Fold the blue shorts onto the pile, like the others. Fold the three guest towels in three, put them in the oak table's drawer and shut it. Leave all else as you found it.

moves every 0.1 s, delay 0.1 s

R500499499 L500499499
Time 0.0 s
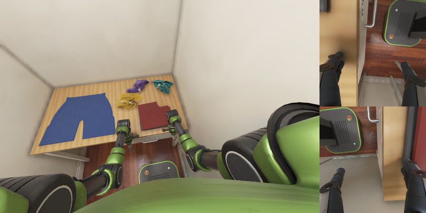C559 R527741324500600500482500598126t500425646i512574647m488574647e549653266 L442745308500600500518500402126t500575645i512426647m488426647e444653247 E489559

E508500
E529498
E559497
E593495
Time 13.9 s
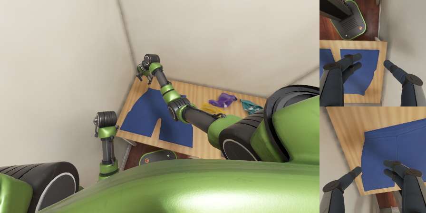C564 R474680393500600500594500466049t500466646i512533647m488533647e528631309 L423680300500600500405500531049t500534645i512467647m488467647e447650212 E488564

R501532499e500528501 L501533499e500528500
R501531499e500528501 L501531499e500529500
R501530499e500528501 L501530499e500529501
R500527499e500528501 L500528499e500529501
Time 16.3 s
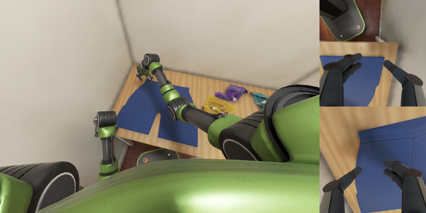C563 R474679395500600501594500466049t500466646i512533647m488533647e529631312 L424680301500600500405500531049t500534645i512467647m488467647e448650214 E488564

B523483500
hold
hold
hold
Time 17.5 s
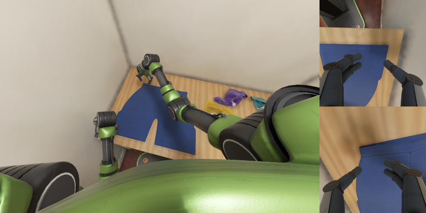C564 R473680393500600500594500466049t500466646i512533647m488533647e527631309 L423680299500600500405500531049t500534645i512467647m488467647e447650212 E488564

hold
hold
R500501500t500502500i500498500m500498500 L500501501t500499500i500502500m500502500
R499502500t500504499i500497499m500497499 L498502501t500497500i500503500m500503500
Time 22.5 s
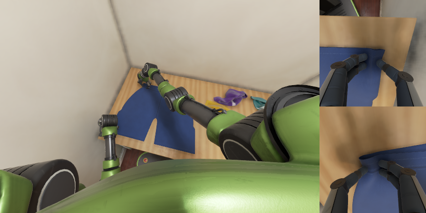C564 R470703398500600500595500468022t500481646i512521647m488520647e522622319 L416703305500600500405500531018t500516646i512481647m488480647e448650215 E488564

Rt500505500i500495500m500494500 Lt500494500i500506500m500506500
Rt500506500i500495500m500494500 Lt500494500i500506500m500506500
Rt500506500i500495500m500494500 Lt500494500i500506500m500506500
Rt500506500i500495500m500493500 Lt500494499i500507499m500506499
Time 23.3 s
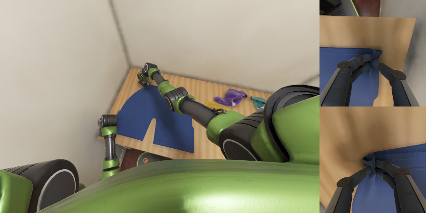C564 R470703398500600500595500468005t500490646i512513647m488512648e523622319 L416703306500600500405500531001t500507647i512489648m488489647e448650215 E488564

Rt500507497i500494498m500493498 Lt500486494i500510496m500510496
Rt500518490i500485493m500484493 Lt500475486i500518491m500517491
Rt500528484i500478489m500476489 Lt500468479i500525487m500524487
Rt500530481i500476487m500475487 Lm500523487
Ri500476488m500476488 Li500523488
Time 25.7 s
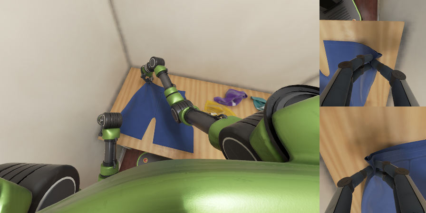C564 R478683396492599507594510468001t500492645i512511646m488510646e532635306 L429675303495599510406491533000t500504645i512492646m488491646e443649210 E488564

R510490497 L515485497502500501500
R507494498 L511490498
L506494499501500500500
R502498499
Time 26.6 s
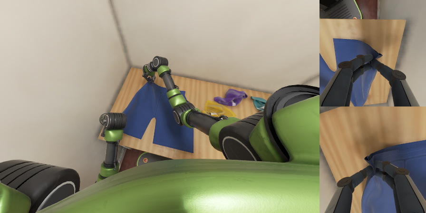C564 R481680395490599509594512468001t500492645i512511646m488510646e534636305 L434671302494599512406490533000t500504645i512492646m488491646e442649210 E488564

B489475500
B483463500
B478453499
B475446499
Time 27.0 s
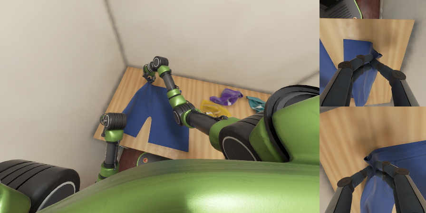C564 R482680395490599509594512468001t500492645i512511646m488510646e536637304 L435671302494599512406490533000t500504645i512492646m488491646e443649210 E488564

B474443499
B474443499
B476447499
B479454499
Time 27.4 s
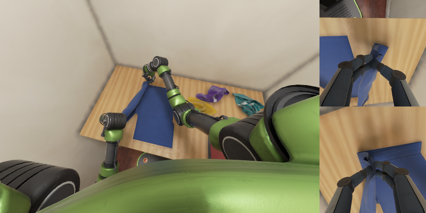C564 R480680395490599509594513469001t500492645i512511646m488510646e530636305 L433671302494599512406490533000t500504645i512492646m488491646e437649211 E488564

B484464500
B489475500
B495488500
hold
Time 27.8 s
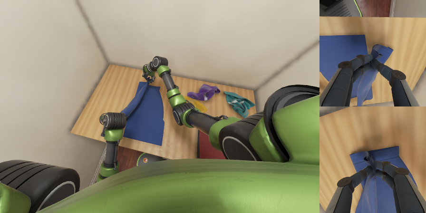C564 R479680396489599509594513469001t500492645i512511646m488510646e532636305 L432671303493599512406490533000t500504645i512492646m488491646e439649211 E488564

hold
hold
hold
hold
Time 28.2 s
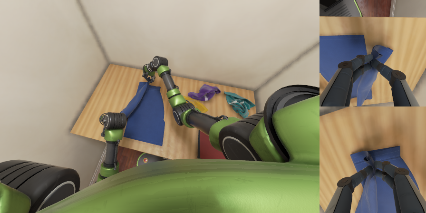C564 R481680395490599509594512469001t500492645i512511646m488510646e535636304 L434671302494599512406490533000t500504645i512492646m488491646e443649210 E488564

hold
hold
hold
hold
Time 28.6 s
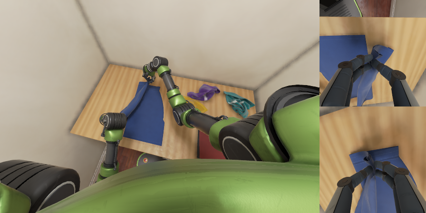C564 R480680395490599509594513469001t500492645i512511646m488510646e534636305 L433671302494599512406490533000t500504645i512492646m488491646e441649210 E488564

R500499499
hold
R500499499 L500499499 B500499500
R498499500 L498499499 B499498500
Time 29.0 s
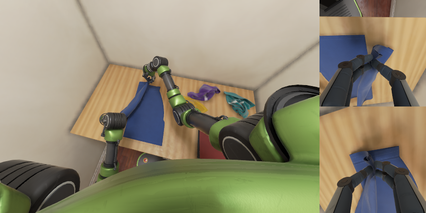C564 R481680395490599509594513469001t500492645i512511646m488510646e534636305 L434671302494599512406490533000t500504645i512492646m488491646e442649210 E488564

R496499501 L496499500 B498496500
R494499501 L494499501 B497494500
R493499501 L492499502 B496493500
R491499502 L491499502 B495492500
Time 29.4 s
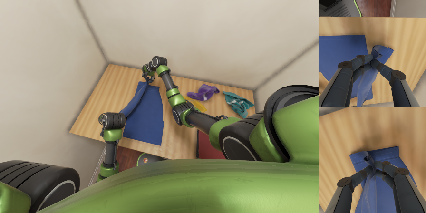C564 R479680396490599509594512468001t500492645i512511646m488510646e533636305 L432671303494599512406490533000t500504645i512492646m488491646e442649210 E488564

R489499502 L489499503 B495490500
R486499503 L486499503 B495489501
R485499504 L485499504 B494488501
R484499505 L483499505 B493487500
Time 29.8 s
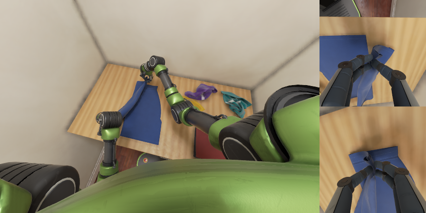C564 R474680397490599509594512469001t500492645i512511646m488510646e531634307 L427671304494599512406490533000t500504645i512492646m488491646e444650211 E488564

R483499504 L482499505 B493486500
R482498504 L482499504 B493486500
R481498505 L481499505 B493485501
R480499505 L480500505 B492485501
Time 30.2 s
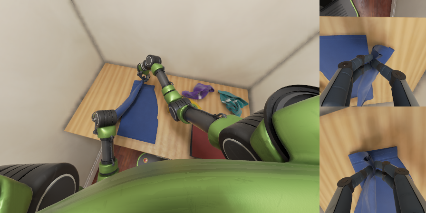C564 R469680399490599509594512469001t500492645i512511646m488510646e528631310 L422671306494599512406490533000t500504645i512492646m488491646e446650213 E488564

R480499506 L479500505 B492485501
R480499505 L479499505 B493485500
R480498505 L480499505 B493485500
R481499505 L481499506 B493485500
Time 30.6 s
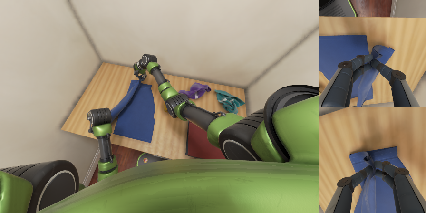C564 R462680401490599509594512469001t500492645i512511646m488510646e524627313 L415671308494599512406490533000t500504645i512492646m488491646e448651217 E488564

R483499505 L482499505 B493486500
R483499504 L483499504 B494487501
R484498504 L483499504 B494489501
R485499503 L485499503 B494490500
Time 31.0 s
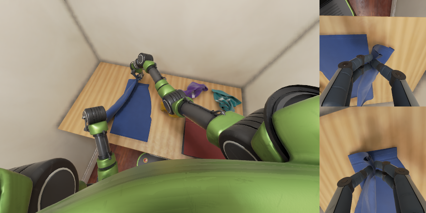C564 R457680402490599509594512469001t500492645i512511646m488510646e520624315 L410671310494599512406490533000t500504645i512492646m488491646e447651219 E488564

R487498503 L486499503 B495491500
R489499502500501500500 L488499502 B496491500
R491498502 L491499502 B497493500
R493500501 L493500502 B497495500
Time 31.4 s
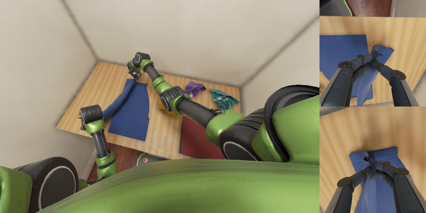C564 R453680404490599509594512468001t500492645i512511646m488510646e518620318 L405671311494599512406490533000t500504645i512492646m488491646e448652222 E488564

R495499501 L495500501500501500500 B498497500
hold
L498499499
R500499499
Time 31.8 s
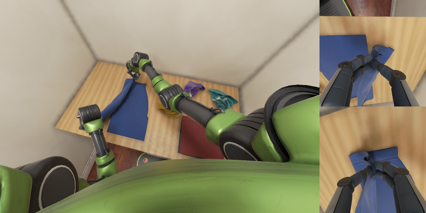C564 R451680404490599509594512468001t500492645i512511646m488510646e516618319 L404671311494599512406490534000t500504645i512492646m488491646e448652223 E488564

hold
hold
hold
hold
R501498499500500501500 L502497498501500501500
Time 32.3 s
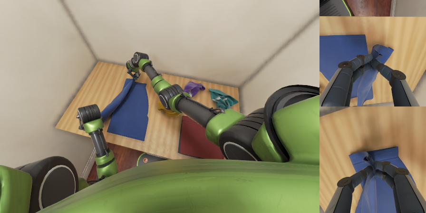C564 R451680404490599509594512468001t500492645i512511646m488510646e517618319 L403671311494599512406490534000t500504645i512492646m488491646e449652223 E488564

R501499499501500502500 L504494498501501503500
R502499499501500503500 L508489497502501506500
R502499499502500505500 L512484495503502509500
R503498498502500507500 L518480493505502513500
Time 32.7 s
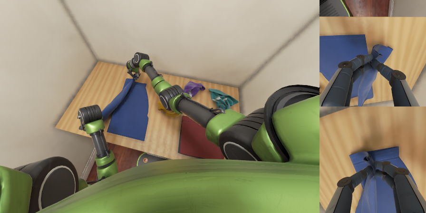C564 R451680404487599510594515468001t500492645i512511646m488510646e518619318 L405669311489598514407485534000t500504645i512492646m488491646e449651220 E488564

R504498498502499509500 L523477491506503516500
R505499498503499510500 L528477490507503519500
R506499498503499511500 L530479489508504520500
R506499498503500511500 L531483489508504520500
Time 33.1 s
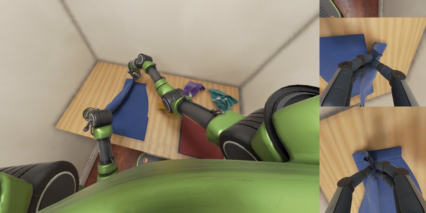C564 R452680404478597512592525469001t500492645i512510646m488510646e521624315 L412662308471593521413465536000t500504645i512492646m488491646e446649210 E488564

R506499498503500511500 L532486489508504520500
R506499498503500511500 L533490489508504520500t500472481
R507499498503499511500 L534493489508504519500
R508500498503499511500 L535497488507505515500
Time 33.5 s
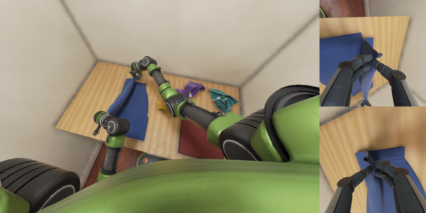C564 R453680404466593515588537471001t500492645i512510646m488510646e526628312 L422658305453583530425444535000t500504645i512492646m488491646e435647204 E488564

R509501497503499511500 L537500488505506510500
R510503496502499511500 L540506487503507504500
R512504496502499511500 L542511487502508500500
R513506496502499511500 L544517486501509498500
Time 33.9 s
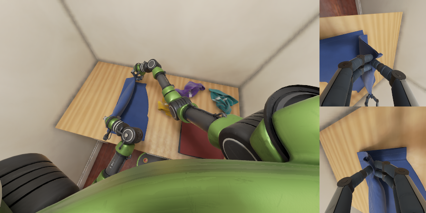C564 R456681403456588517584548473001t500492645i512510646m488510646e530632310 L434659302449577538432437537000t500504645i512492646m488491646e425646206 E488564

R515508496502499511500 L545521486501509497500
R515510496502499511500 L545524486501509497500
R515511496502499511500 L544526487500509497500
R515512496502499510500 L541528488499508496500
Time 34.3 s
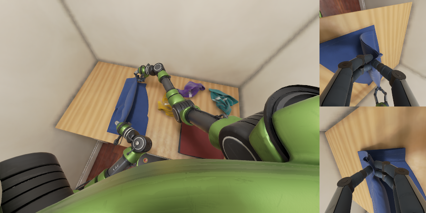C564 R460684402445582518578558475001t500492645i512510646m488510646e534635307 L448667298455578544434438543000t500504645i512492646m488491646e419646212 E488564

R514512496502499509500 L538529489498507496500
R514513496501499508500 L534532490497506496500
R513514496501499508500 L532535491496505496500
R513516496501498507500 L530538492495505496500
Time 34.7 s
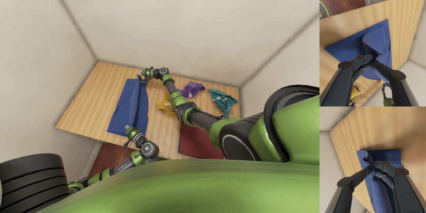C564 R464688401438576518572565477001t500492645i512510646m488510646e537636306 L459677295461580545435441549000t500504645i512492646m488491646e418647217 E488564

R513517497501499507500 L528540492495505496500
R513519496501499506500 L526541493495504496500
R512519497500499505500 L523541494495503496500
R510518497 L518538495496502496500
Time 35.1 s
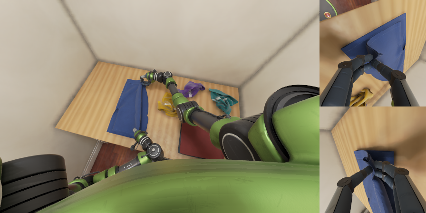C564 R467694400432571518568570478001t500492645i512510646m488510646e539635308 L468690293466584542436447555000t500504645i512492646m488491646e421648221 E488564

R508515498 L514532496497501497500
R506511498 L509524496
R504508498 L506516497498500498500
L503509498
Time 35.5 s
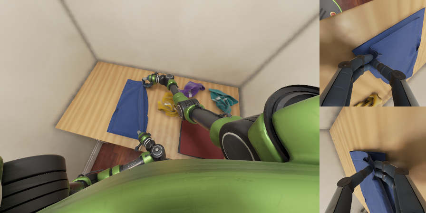C564 R469698399431570518567571479001t500492645i512510646m488510646e539634310 L471699292469586540435450557000t500504645i512492646m488491646e423649223 E488564

L502504499
hold
hold
hold
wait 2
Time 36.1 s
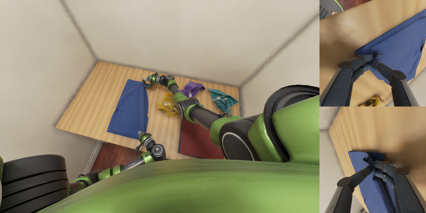C564 R470699399431571518567571479001t500492645i512510646m488510646e539633311 L472700292470587539434451557000t500504645i512492646m488491646e423649223 E488564

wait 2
Ri500478489
Rt500522486i500484492m500483491 Lt500479486i500516491m500516491
Rt500504496i500498498m500498498 Lt500499496i500501497m500501497
Rt500487500i500510500m500511500 Lt500516500i500488500m500488500
Rt500484501i500513501m500513501 Lt500520501i500485501m500485501
Rt500483501i500514501m500514501 Lt500520502i500485502m500485502
Rt500492501i500507501m500507501 Lt500509501i500493501m500493501
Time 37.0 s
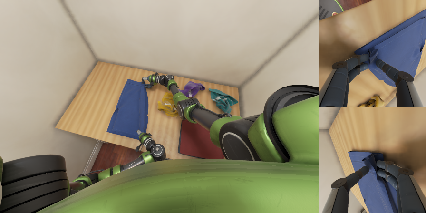C564 R470699399431571518567571479022t500480645i512519646m488519646e539633311 L472700292470587539434451557021t500519645i512481646m488481646e423649223 E488564

Rt500498500i500502500m500502500 Lm500498500
R500499499 Lt500499500
Rt500501500m500499500 L500499499
R499498499 L499499499
R499497499 L499498499
R498496499 L498498499
R498496499 L498498500
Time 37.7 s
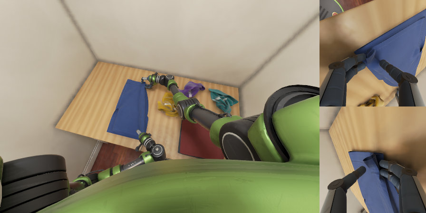C564 R469698399431571518567571479031t500476645i512524646m488523647e539633310 L471700292470587539434451557030t500524645i512477647m488477646e423649223 E488564

R498496499
hold
R500497500 L499499499
hold
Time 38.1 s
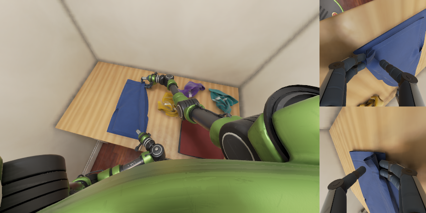C564 R469698400431571518567571479030t500476645i512524646m488523647e539634310 L471699292470587539434451557030t500524645i512477647m488477646e423649222 E488564

R500498499 L500499499
hold
hold
R500499499
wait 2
R502499499 L502499499
R505499498 L504499498
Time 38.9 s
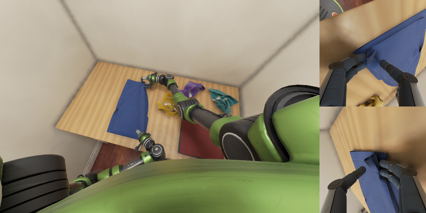C564 R469697400431571518567571479030t500476645i512524646m488523647e539634310 L471699292470587539434451557030t500524645i512477647m488477646e423649222 E488564

R510499497 L509499497
R516499495 L514499496
R522499494 L520498495
R526499493 L524497494
